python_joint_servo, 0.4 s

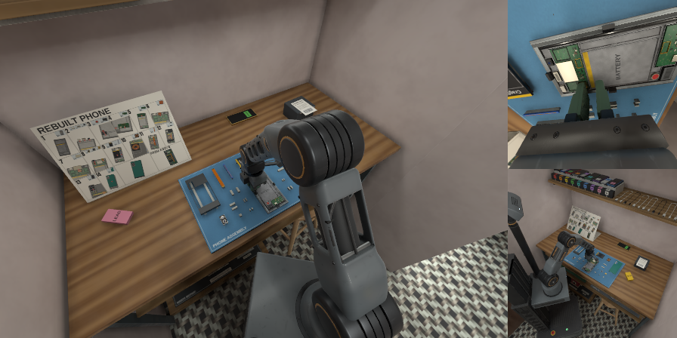R joints -34 36 107 -1 36 -95, 431 250 40, 2 1 -100, -76 -65 -2, 15. Torso joints 526. Base. Head 10 53. Camera 11 178 696, 60 10 -79, 17 -99 0
arm.servo_j([-0.596, 0.625, 1.866, -0.014, 0.630, -1.666])
arm.gripper.move(0.015)
torso.move(0.526)
base.move(0.000, 0.000, 0.000)
head.move(0.168, 0.920)

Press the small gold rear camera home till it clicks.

arm.servo_j([-0.593, 0.666, 1.853, -0.006, 0.616, -1.677])
torso.move(0.525)
